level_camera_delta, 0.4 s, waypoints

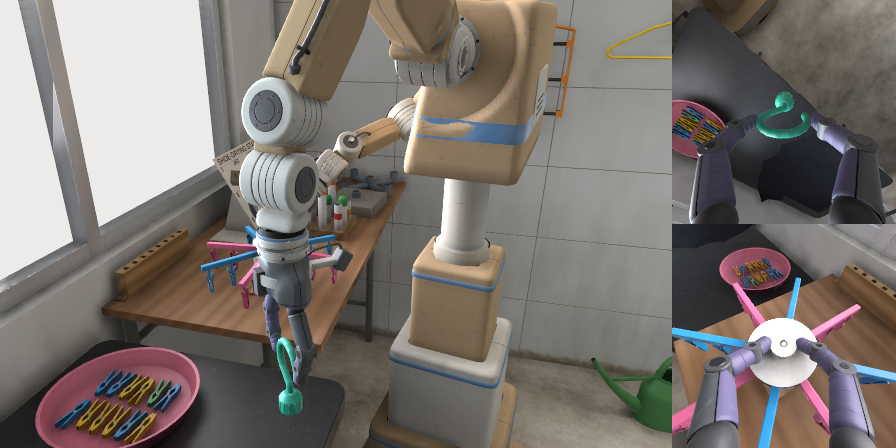R -162 500 1141, -62 60 -50, -63 -2 77, 26, tips 0 -22 145, 0 21 147. L -64 401 526, -1 100 0, 47 0 -88, 57, tips 0 37 145, 0 -37 146. Base. Camera 648, 0 38 92, 100 1 0

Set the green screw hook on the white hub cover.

R499510500500500500485t500506498i500490497 L500500500500500500485t500462486i500553475 B500500500
